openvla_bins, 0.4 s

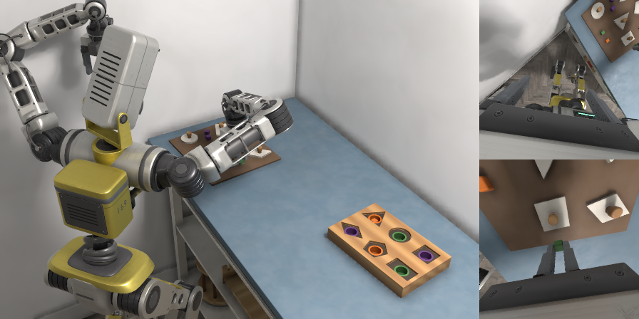R 5 -6 2014, 11 88 45, 83 -34 45, 17. L -409 -264 1832, 2 82 58, 92 21 -32, 110. Base. Camera 1214, -1 -82 -58

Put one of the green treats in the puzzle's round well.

127 94 105 128 128 128 33 128 128 128 128 128 128 255 128 128 128
